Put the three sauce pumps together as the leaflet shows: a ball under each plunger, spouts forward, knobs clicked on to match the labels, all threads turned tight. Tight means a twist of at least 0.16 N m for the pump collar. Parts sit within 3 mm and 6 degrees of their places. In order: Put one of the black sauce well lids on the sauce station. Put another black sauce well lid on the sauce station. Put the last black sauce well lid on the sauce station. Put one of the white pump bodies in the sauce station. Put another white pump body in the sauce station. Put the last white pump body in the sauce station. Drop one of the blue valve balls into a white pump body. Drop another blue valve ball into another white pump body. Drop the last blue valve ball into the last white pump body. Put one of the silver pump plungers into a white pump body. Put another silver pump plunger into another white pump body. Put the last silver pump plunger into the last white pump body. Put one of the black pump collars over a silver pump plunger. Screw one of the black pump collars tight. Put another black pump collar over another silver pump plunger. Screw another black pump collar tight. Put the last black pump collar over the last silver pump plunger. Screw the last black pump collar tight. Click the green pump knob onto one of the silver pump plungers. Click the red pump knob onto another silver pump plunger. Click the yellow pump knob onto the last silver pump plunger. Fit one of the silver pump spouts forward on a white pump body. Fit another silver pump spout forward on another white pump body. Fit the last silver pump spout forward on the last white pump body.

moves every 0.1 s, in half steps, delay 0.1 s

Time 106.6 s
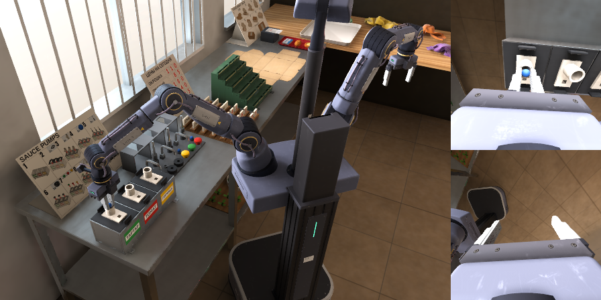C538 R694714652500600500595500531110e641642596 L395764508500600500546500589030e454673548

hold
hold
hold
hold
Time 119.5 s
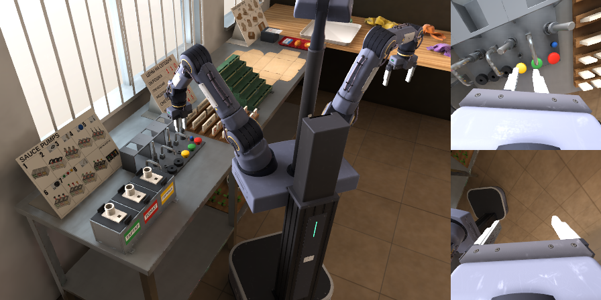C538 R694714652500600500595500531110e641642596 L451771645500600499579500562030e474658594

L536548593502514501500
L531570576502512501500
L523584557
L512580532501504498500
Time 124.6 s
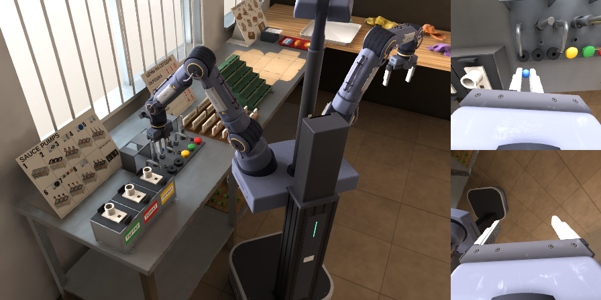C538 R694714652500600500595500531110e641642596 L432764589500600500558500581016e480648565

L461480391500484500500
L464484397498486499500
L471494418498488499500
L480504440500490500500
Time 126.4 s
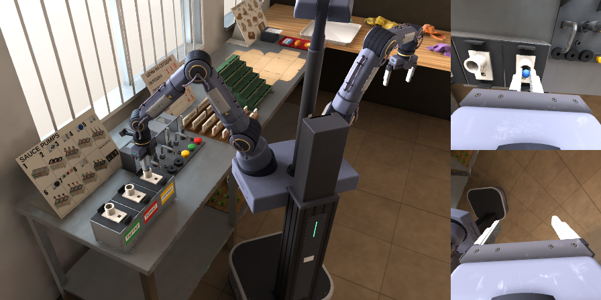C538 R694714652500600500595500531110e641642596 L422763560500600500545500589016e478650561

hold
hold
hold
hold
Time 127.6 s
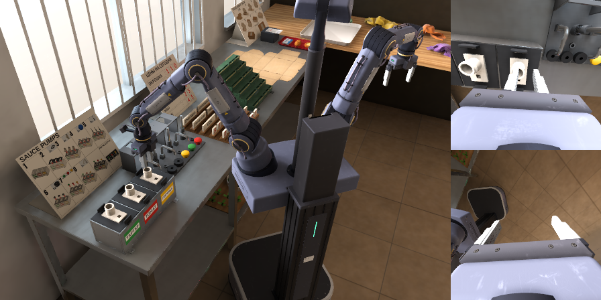C538 R694714652500600500595500531110e641642596 L421761567500600500545500589030e479649562

L493494612
L494494610
L494496610e478514533
L496502609500502500500
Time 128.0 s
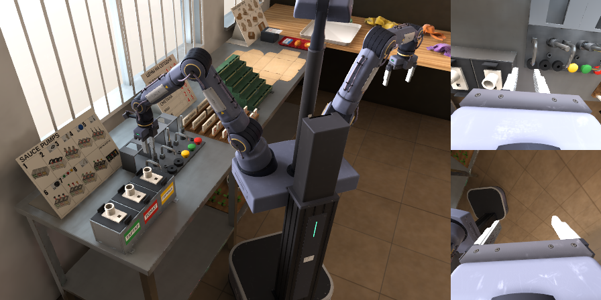C538 R694714652500600500595500531110e641642596 L420760590500600500545500589033e476651569

L496510604
L497522575
L497530546
L498524518
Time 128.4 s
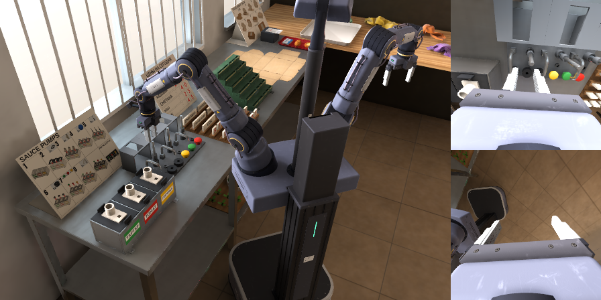C538 R694714652500600500595500531110e641641596 L419762610500600499546500589033e471655577

L499508504
hold
hold
hold
hold
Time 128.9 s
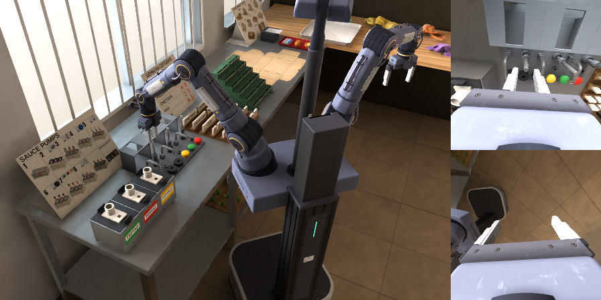C538 R694714652500600500595500531110e641641596 L419765613500600500546500589033e469657579

L501498496
hold
L501498496
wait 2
L501518498
L500536500
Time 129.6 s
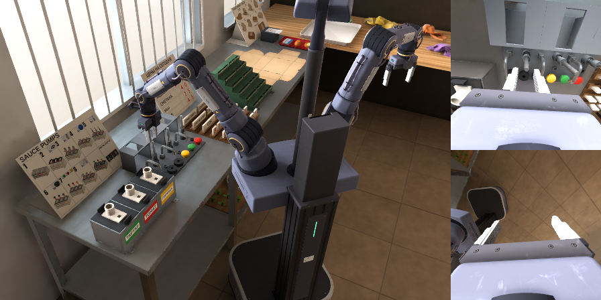C538 R694714652500600500595500531110e641641596 L419765613500600500546500589033e470657579

L500548500
L500544500
L501528498
hold
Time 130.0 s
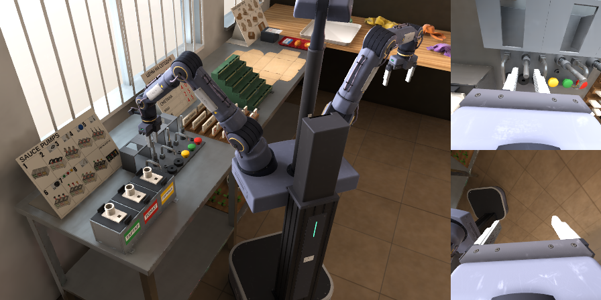C538 R694714652500600500595500531110e641641596 L419773613500600500546500589033e466660582

hold
L501498498502500501467
hold
hold
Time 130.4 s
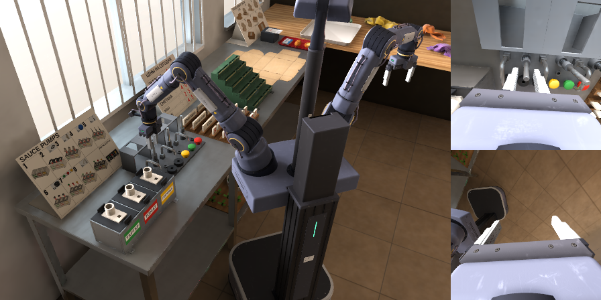C538 R694714652500600500595500531110e641641596 L419774613500600500546500589033e466661582

hold
hold
hold
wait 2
L503482499
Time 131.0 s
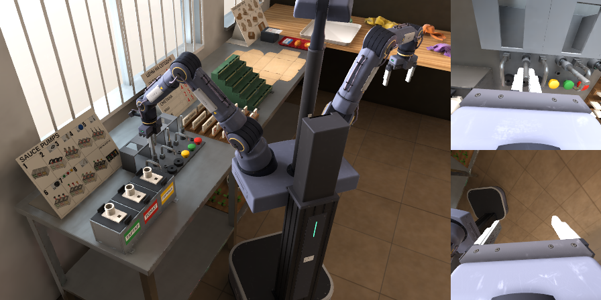C538 R694714652500600500595500531110e641641596 L419775613500600500546500589011e466661582

L503462499
L501440498
L500426494
L493412483
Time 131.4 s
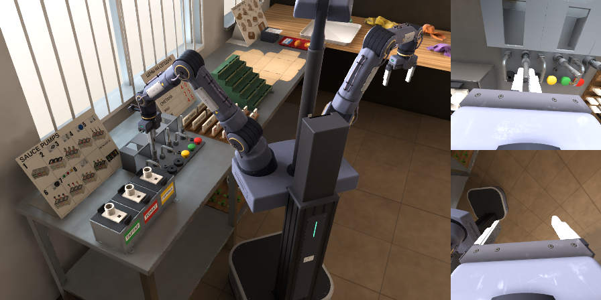C538 R694714652500600500595500531110e641641596 L419766613500600500546500589011e468658580

L484406467
L471414443
L463434424
L457456411
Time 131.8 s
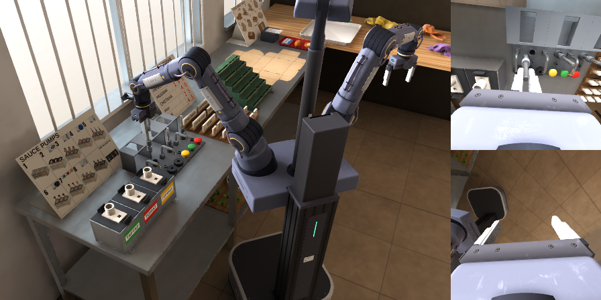C538 R694714652500600500595500531110e641641596 L415748604500600501546499589011e475652573

L452470405
L452478399
L456480396
L460482395
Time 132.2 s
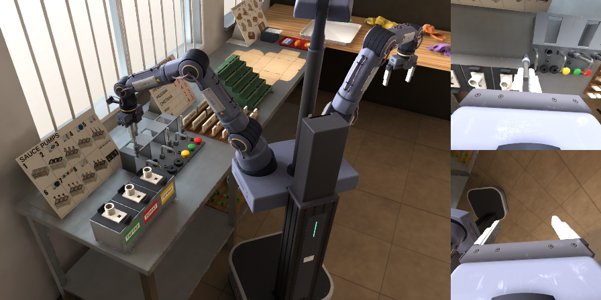C538 R694714652500600500595500531110e641641596 L405742585500600501546499589011e474652568

L464482395
L470482392
L476482392
L483482390
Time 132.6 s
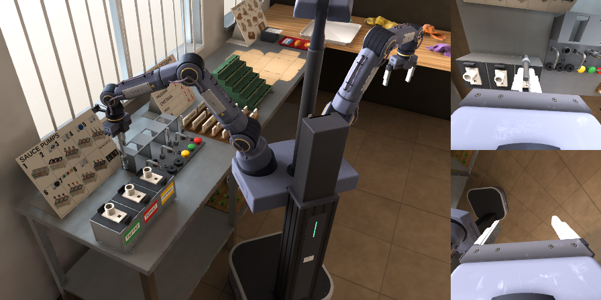C538 R694714652500600500595500531110e641641596 L397738561500600501546499589011e471654563

L485482389
L490482389
L494482388
L498482389
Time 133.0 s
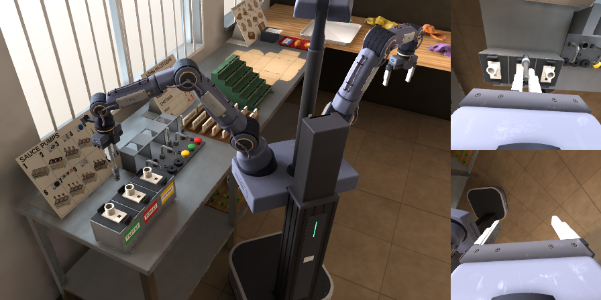C538 R694714652500600500595500531110e641641596 L395735541500600501546499589011e468656559

L501482386
L504484389
L506486396
L506496415
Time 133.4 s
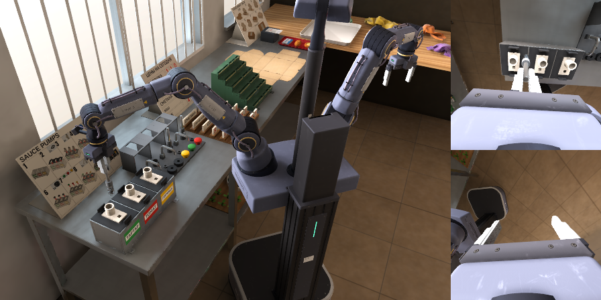C538 R694714652500600500595500531110e641641596 L395732518500600501546499589011e464660553

L503508442
L502508471
hold
L502498501
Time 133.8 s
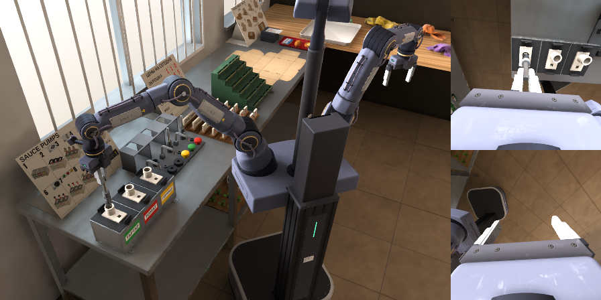C538 R694714651500600500595500531110e641641596 L395733508500600501546499589010e461665548

hold
hold
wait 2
L501498503
hold
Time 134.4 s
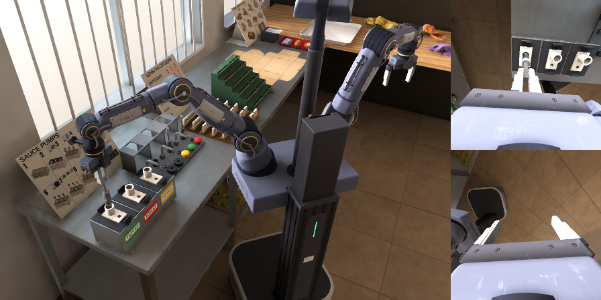C538 R694714652500600500595500531110e641641596 L395733508500600501546499589010e461665548

hold
hold
L500510500
L497524501
L499536502
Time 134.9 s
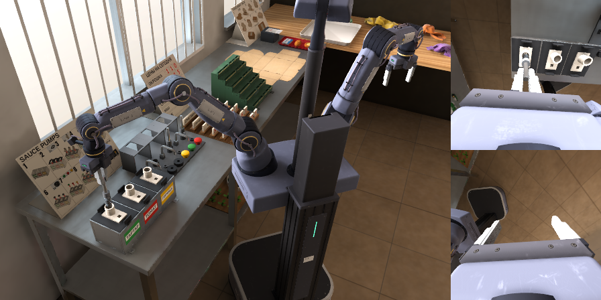C538 R694714652500600500595500531110e641641596 L395734508500600500546500589010e461665548

L500542500
L502556501
L502568501
L500570500
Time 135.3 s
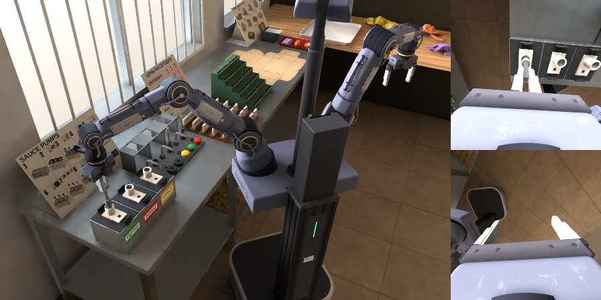C538 R694714652500600500595500531110e641641596 L395744508500600501546499589010e459667548

L500564500
L502550501
L502534501
L502516501
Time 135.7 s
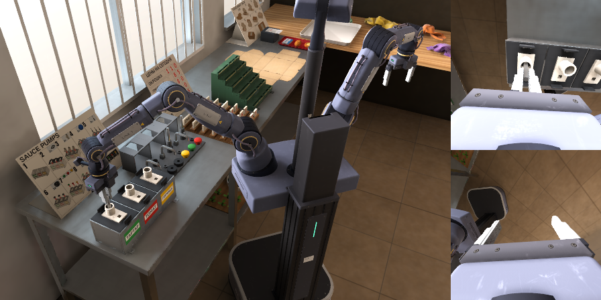C538 R694714652500600500595500531110e641641596 L395757508500600501546499589010e456670547

hold
hold
L500500500500500500517
hold
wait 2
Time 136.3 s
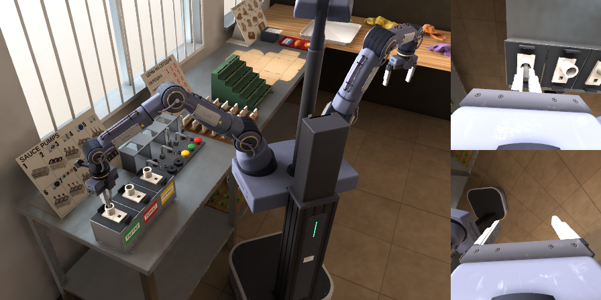C538 R694714652500600500595500531110e641641596 L395758508500600501546499589010e456671547

L503500499
hold
L503486499
L500462500
